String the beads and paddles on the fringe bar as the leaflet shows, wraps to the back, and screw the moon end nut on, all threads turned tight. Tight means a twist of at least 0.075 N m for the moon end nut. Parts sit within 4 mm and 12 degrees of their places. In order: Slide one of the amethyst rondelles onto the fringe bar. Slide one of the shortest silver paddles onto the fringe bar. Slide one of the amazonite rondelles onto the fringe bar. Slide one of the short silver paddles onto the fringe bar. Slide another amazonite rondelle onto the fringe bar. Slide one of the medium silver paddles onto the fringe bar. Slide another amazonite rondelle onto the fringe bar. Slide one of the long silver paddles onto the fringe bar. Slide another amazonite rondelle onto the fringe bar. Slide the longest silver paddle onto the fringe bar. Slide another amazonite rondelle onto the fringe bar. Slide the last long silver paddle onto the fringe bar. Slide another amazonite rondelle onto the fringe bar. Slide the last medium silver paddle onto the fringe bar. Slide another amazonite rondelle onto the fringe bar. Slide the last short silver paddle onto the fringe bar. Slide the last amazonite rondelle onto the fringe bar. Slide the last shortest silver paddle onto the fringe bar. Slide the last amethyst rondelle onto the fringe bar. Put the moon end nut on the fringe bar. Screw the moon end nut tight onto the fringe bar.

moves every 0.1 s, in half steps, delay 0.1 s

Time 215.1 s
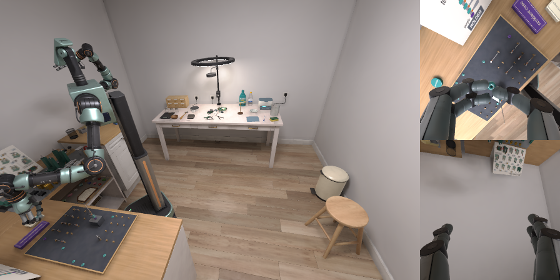C533 R221536600409539489510495401126t500425646i512574647m488574647e272583645 L273679377500600500463500593003t500512630i512490631m488494629e334641424

hold
hold
hold
hold
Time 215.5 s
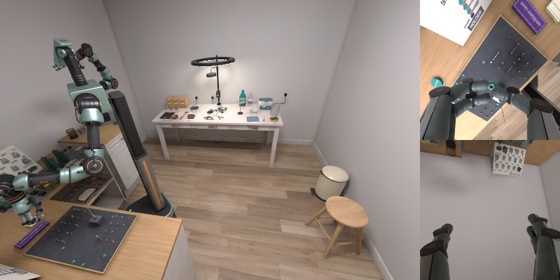C533 R220536599409539489510495401126t500425646i512574647m488574647e271582645 L272679377500600500463500593003t500512630i512490631m488494629e333641424

hold
L518502515
L534508528500498500500
L552514543500496500500
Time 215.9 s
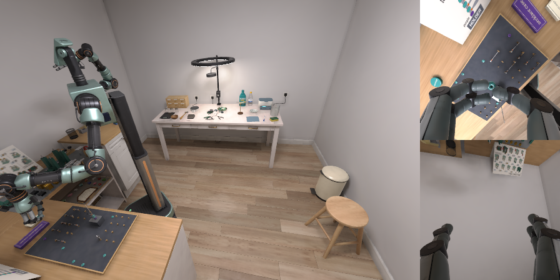C533 R220536599409539489510495401126t500425646i512574647m488574647e271582645 L275679379500600500462500593003t500512630i512490631m488494629e335641424

L564516553500494500500
L568518558500494500500
L569518560500494500500
L567518556501494502500
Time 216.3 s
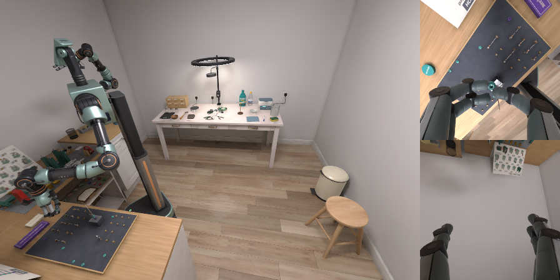C533 R220536599409539489510495401126t500425646i512574647m488574647e271582645 L286682388500600499459501591003t500512630i512490631m488494629e354638426

L564518553503494501500
L556518548
L545518541502496499500
L536520534
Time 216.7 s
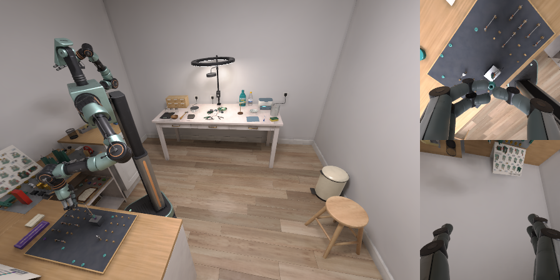C533 R221536599409539489510495401126t500425646i512574647m488574647e271582645 L300687400500600500456500590003t500512630i512490631m488494629e374623424

L526520525500498500500
L521520518500498500500
L517518513
L509512507
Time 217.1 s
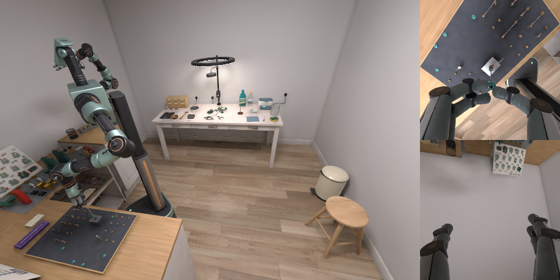C533 R220536599409539489510495401126t500425646i512574647m488574647e271582645 L306691405500600499454500589003t500512630i512490631m488494629e380614423

L503506503
hold
hold
L500500500
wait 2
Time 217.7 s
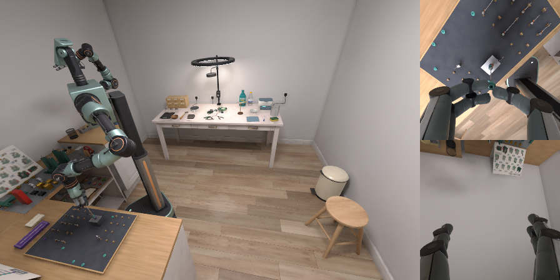C533 R220536599409539489510495401126t500425646i512574647m488574647e271582645 L307693406500600500454500589003t500512630i512490631m488494629e381614424

L492500495499506498500
L481498488500512494500
L468498482498520490500
L461498480498524488500
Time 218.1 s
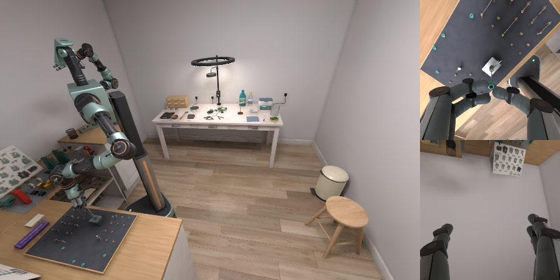C533 R221536599409539489510495401126t500425646i512574647m488574647e271582645 L305693404503600500459501591003t500512630i512490631m488494629e379620427

L459500481498526488500
L461502480498528488500
L463506479497528486500
L465508481495526487500
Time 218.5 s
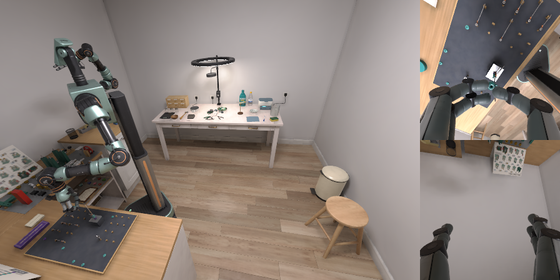C533 R220536599409539489510495401126t500425646i512574647m488574647e271582645 L297693400511599497478505597003t500512630i512490631m488494629e364639436

L467512484496526489500
L469516484494528489500
L471522485494526489500
L474524486494526489500i500504498
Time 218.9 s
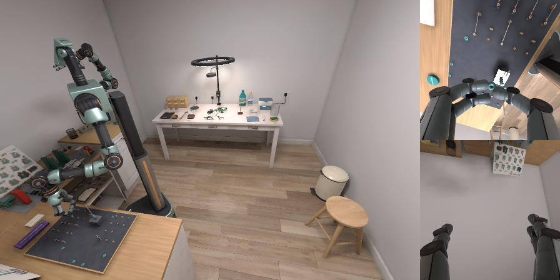C533 R220536599409539489510495401126t500425646i512574647m488574647e271582645 L290696396517598492495509599003t500512630i512490631m488494629e347649443

L476528487493528488500
L476532487492528490500
L477534489490526491500
L479534489490526491500
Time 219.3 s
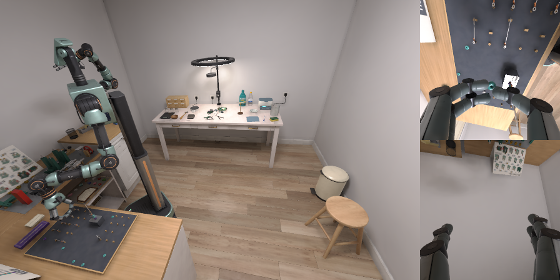C533 R220536599409539489510495401126t500425646i512574647m488574647e271582645 L284703393523596483518513598003t500512630i512490631m488494629e336653449

L479534489490526491500
L479536489491526493500
L479536489491526493500
L481538490491526493500
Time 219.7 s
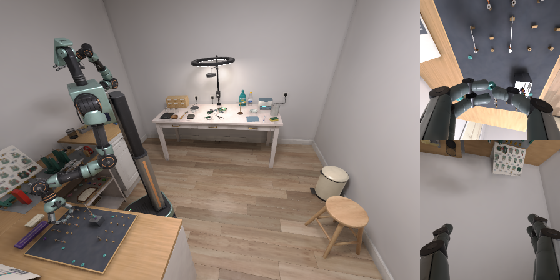C533 R220536599409539489510495401126t500425646i512574647m488574647e271582645 L280709391525593474534517592003t500512630i512490631m488494629e329655455

L484540491491526493500
L487542494490526495500
L489544493490524495500
L492548496490522497500t500496498
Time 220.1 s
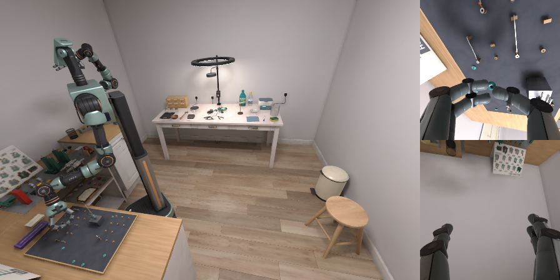C533 R220536599409539489510495401126t500425646i512574647m488574647e271582645 L276719389523589462554521582003t500512630i512490631m488494629e325656459

L492552496490522497500
L496552499492520496500
L497546499493516498500
L499538498493514498500
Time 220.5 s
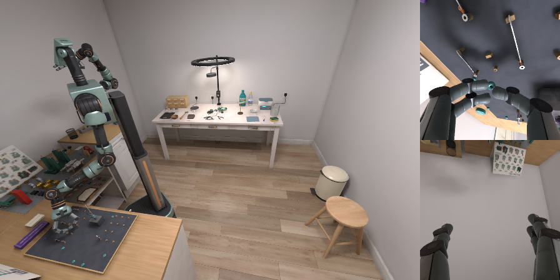C533 R220536599409539489510495401126t500425646i512574647m488574647e271582645 L275728388520586454565524573003t500512630i512490631m488494629e323656462

L502522499
L502510499
L502502499500502500500
L500500500
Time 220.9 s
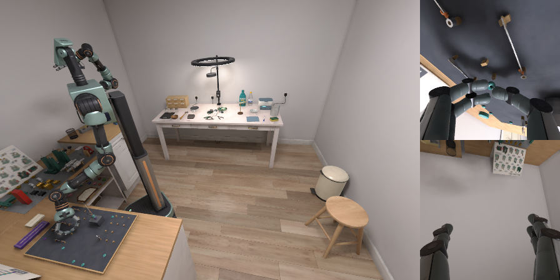C533 R220536599409539489510495401126t500425646i512574647m488574647e271582645 L275734388518585450569525568003t500512630i512490631m488494629e323656463

hold
hold
L501502497t500497498
L501506497
L501506497
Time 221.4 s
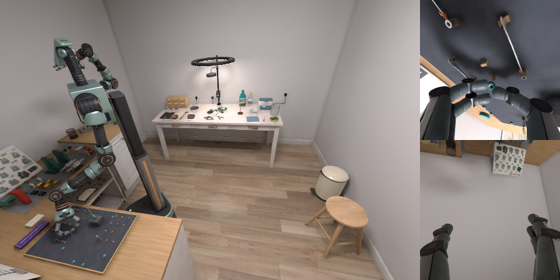C533 R220536599409539489510495401126t500425646i512574647m488574647e271582645 L275734388518585450570525567003t500512630i512490631m488494629e322656463

L499506498t500498499i500504498
L500504500
hold
L502502499
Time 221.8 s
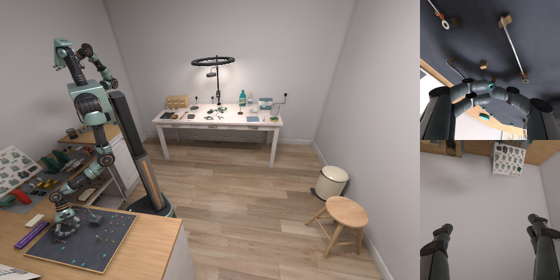C533 R220536599409539489510495401126t500425646i512574647m488574647e271582645 L274735387518585450570525567003t500512630i512490631m488494629e322656463

L503502497
Lm500499501
L502502495
L504502494
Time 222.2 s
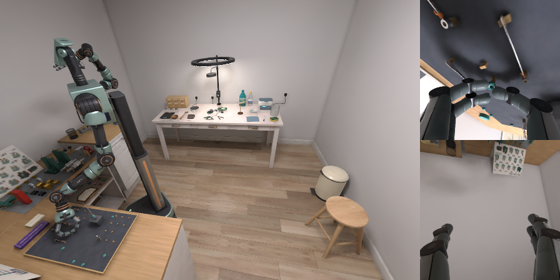C533 R220536600409539489510495401126t500425646i512574647m488574647e271582645 L275735387518585450570525567003t500512630i512490631m488494630e322656462

L502502495
Li500503499
hold
hold
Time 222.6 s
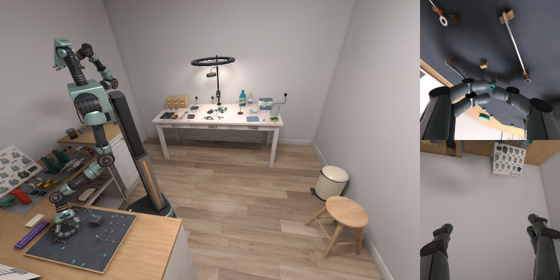C533 R220536599409539489510495401126t500425646i512574647m488574647e271582645 L275736387518585450570525567003t500512630i512490631m488493630e322656462

L501502497
hold
L503504497
hold
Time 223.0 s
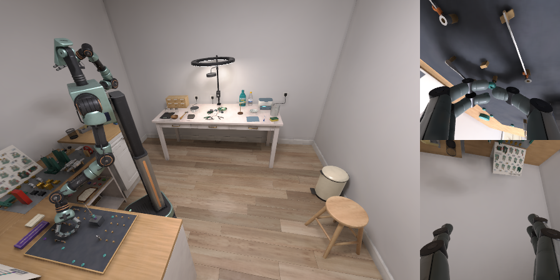C533 R220536600409539488510495401126t500425646i512574647m488574647e271582645 L275736386518585450570525567003t500512630i512490631m488493630e322656462

hold
L501504497
hold
L500504500
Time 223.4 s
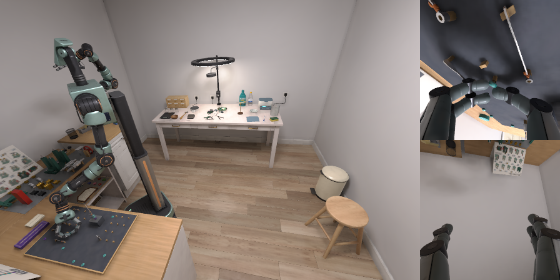C533 R220536599409539488510495401126t500425646i512574647m488574647e271582645 L275736386518585450570525567002t500511629i512490631m488493630e322656461

hold
hold
hold
Lt500499500i500501500
